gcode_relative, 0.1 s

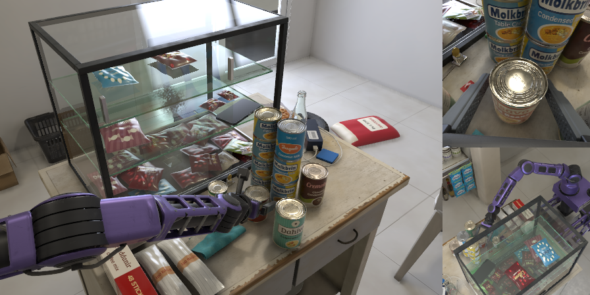R 800 -44 835, 76 37 -53, 44 -90 1, 80. Camera 260 -613 1550, 49 66 -57, 80 -59 0

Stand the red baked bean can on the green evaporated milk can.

G91 G1 X0.0 Y0.0 Z0.0 A0.0 B0.0 C0.0 S39.7
